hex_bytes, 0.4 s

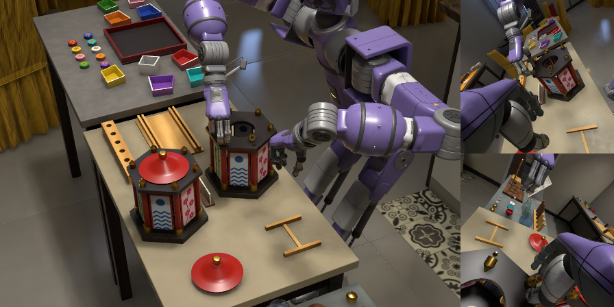R -41 1098 1497, 0 100 0, 6 0 -100, 32, tips 14 23 124, 24 70 126, 6 69 125, -10 40 66. L 124 1048 1288, 0 100 0, 69 0 -72, 31, tips 15 -24 125, 24 -70 125, 6 -70 126, -10 -41 66. Base. Camera 1270, -1 61 79, 100 2 0

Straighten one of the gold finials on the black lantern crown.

7FE80267A800800800ABE800800800800800800800800800800800800800800800800800800AC3800800800800800800800800800800800800800800800
